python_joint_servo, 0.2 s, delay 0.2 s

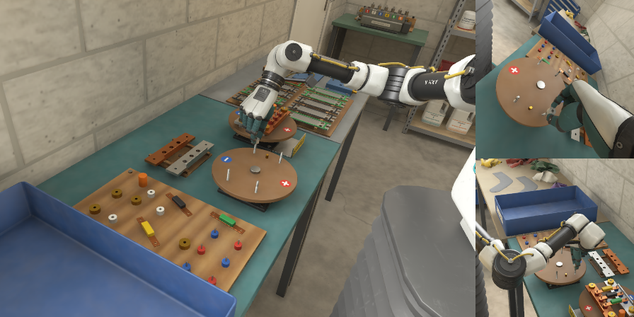R joints 7 64 100 96 -79 -56, 406 -414 101, 0 0 -100, 43 90 0, 5, tips 15 33 124, 16 62 126, 7 43 67, -10 42 60, -21 41 54. Torso joints 396. Base. Camera 401 437 598, 5 -83 -56, -98 -14 12
arm.servo_j([0.125, 1.117, 1.743, 1.667, -1.384, -0.973])
arm.gripper.move(0.005)
arm.move_thumb(0.015, 0.033, 0.124)
arm.move_index(0.016, 0.062, 0.126)
arm.move_middle(0.007, 0.043, 0.067)
arm.move_ring(-0.010, 0.042, 0.060)
arm.move_little(-0.021, 0.041, 0.054)
torso.move(0.396)
base.move(0.000, 0.000, 0.000)

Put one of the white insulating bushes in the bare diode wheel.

arm.servo_j([0.121, 1.092, 1.733, 1.644, -1.386, -0.985])
arm.gripper.move(0.000)
arm.move_thumb(0.015, 0.037, 0.123)
arm.move_index(0.015, 0.057, 0.124)
arm.move_middle(0.007, 0.044, 0.067)
arm.move_little(-0.021, 0.041, 0.053)
